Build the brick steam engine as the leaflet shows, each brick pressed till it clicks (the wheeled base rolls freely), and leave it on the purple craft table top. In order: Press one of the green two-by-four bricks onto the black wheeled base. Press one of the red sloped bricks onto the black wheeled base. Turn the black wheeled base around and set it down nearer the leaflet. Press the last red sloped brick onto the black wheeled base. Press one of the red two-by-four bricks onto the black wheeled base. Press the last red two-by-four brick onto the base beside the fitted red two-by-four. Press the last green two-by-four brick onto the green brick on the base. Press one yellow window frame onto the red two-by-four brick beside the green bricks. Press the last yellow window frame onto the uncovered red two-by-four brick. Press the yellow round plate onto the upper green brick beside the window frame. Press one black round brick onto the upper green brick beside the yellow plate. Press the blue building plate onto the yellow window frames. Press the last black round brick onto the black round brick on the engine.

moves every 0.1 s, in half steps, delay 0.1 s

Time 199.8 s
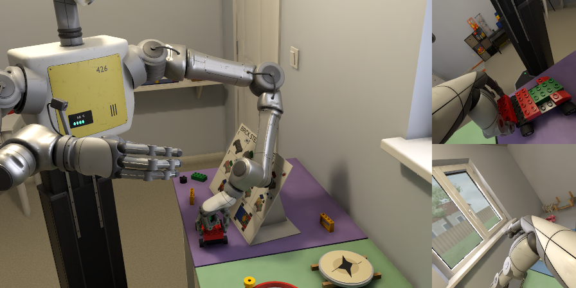C524 R472581431584525547552483416104t509490633i525612635m507613635r489613631e344621431 L491702543499600499597501523036t513484634i519412636m507452568r489454560e539595605

L496506528486496498500t510459488
L497518518490496499500t510459488
L500518508t511459488
L499510502498500499500t511459488
Lt511459488
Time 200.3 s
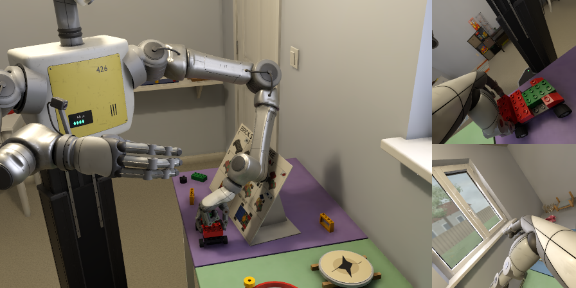C524 R472580432584525547552483416104t509490633i525612635m507613635r489613631e344621431 L491703547500600490597502525036t513484634i519412636m507452568r489454560e537596614

Lt511459488
Lt511459488
L498500501t511459488
L497502503t511459488i502541488
L496504505t511459488
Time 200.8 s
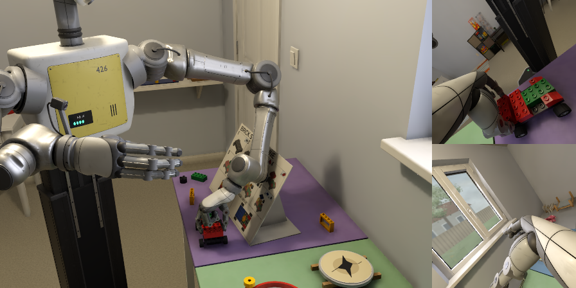C524 R472580432584525547552483416104t509490633i525612635m507613635r489613631e344621431 L491704547501599490597502525036t513484634i519412636m507452568r489454560e537596614

L497504503t511459488
L498504501t512459488i503540489
L498504499t511459488
L500504500t512459488
L499504502t511459488
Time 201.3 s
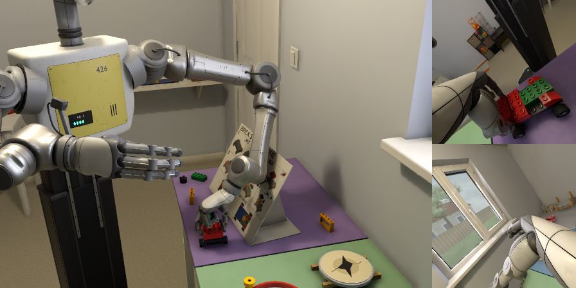C524 R472581431584525547552483416104t509490633i525612635m507613635r489613631e344621431 L490705548501599490597502525037t513484634i516412635m507452568r489454560e536597614

L499506502t511459488
Lt511459488
Lt511459488
Lt511459488
Lt511459488
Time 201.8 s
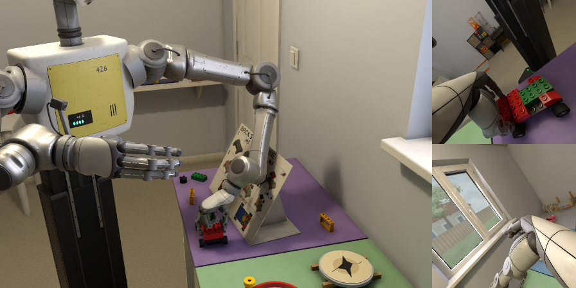C524 R472581431585525547552483416104t509490633i525612635m507613635r489613631e344621431 L491705548501599490597502525037t513484634i515412635m507452568r489454560e536597614

Lt511459488
Lt510459488
L499502502t510459488
L499496502t510459488
L499494502t510459488
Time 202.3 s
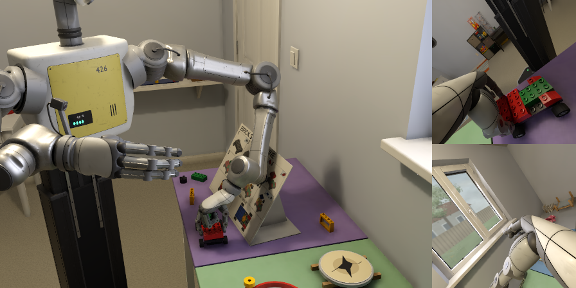C524 R472581431584525547552483416104t509490633i525612635m507613635r489613631e344621431 L491705548501599490597502525037t513484634i515412635m507452568r489454560e536597614

L498494501t510459488
L497494503498504499500t510459488
L498496506498510499500t510459488
L499498504498510499500t510459488
Lt509459488
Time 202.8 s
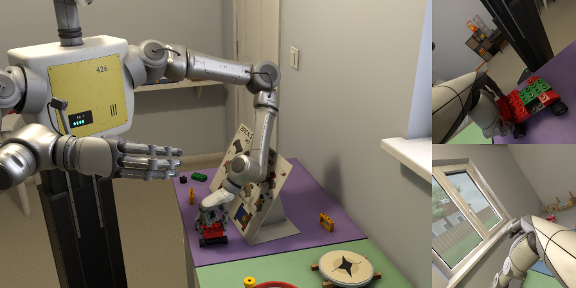C524 R472580432584525547552483416104t509490633i525612635m507613635r489613631e344621431 L491704548500599489598502521037t513484634i515412635m507452568r489454560e536597614

Lt509459488
Lt509459488
hold
L498500501502500499500
L498502501
L499504502
L499506502
